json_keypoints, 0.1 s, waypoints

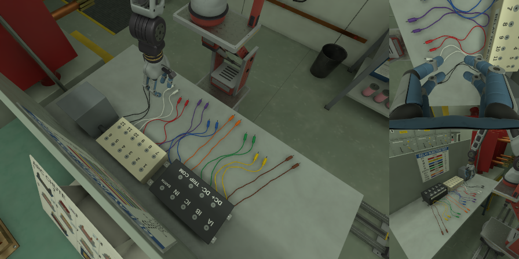R 560 88 221, 1 0 -100, 100 -1 1, 39, tips 18 -28 147, 18 27 146, -18 27 146, -18 -27 146. Base. Camera 862 500 830, -36 -28 -89, -64 77 1
{"arm": {"points": [559.1, 88.1, 340.7, 530.5, 87.9, 220.5, 589.0, 87.5, 220.9], "thumb": [18.4, -27.5, 146.9], "index": [18.4, 27.0, 146.4], "middle": [-18.4, 27.0, 146.4], "ring": [-18.4, -27.0, 146.4]}, "base": [0.0, 0.0, 0.000]}

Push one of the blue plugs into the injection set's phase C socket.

{"arm": {"points": [536.4, 145.6, 311.4, 508.7, 153.1, 191.2, 565.9, 138.8, 191.6], "thumb": [18.4, -27.7, 147.0], "index": [18.4, 27.5, 146.5], "middle": [-18.4, 27.5, 146.5], "ring": [-18.4, -27.6, 146.4]}}
